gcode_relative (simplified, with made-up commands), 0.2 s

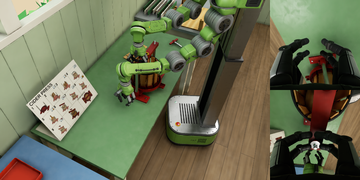R 504 231 279, 0 -1 -100, -97 25 0, 2, tips 18 -13 128, 18 6 127, -18 18 131, -18 -18 131. L 566 417 148, 0 0 -100, 80 -60 0, 30, tips 18 23 147, 18 -23 147, -18 -23 147, -18 23 147. Base. Camera 467 1328 1228, 3 -68 -73, -100 -5 0

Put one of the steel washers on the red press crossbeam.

T1 G91 G1 X0.1 Y-0.2 Z-2.3 A0.0 B0.0 C0.0 S6.0
T1 M100 (thumb) 0.0 -2.0 1.0
T1 M100 (index) 0.0 4.5 0.8
T1 M100 (middle) 0.0 3.1 1.1
T1 M100 (ring) 0.0 -3.7 0.5
T2 G91 G1 X-11.0 Y-6.4 Z26.2 A0.1 B-0.1 C17.9 S30.2
